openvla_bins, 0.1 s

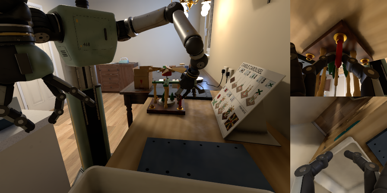R -215 48 301, 6 94 33, 74 -26 62, 23, tips 0 -21 145, 23 102 129, 0 19 147, -23 102 129. L 200 6 820, -19 72 67, -84 23 -49, 9, tips 0 15 145, 23 -91 138, 0 -13 147, -23 -86 142. Base. Camera 371, -5 -95 -32

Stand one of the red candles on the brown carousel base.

128 128 128 128 128 128 46 128 128 128 128 128 128 128 128 128 128 128 128 128 128 128 128 128 128 0 128 129 129 128 128 128 128 125 129 128 128 128 128 128 128
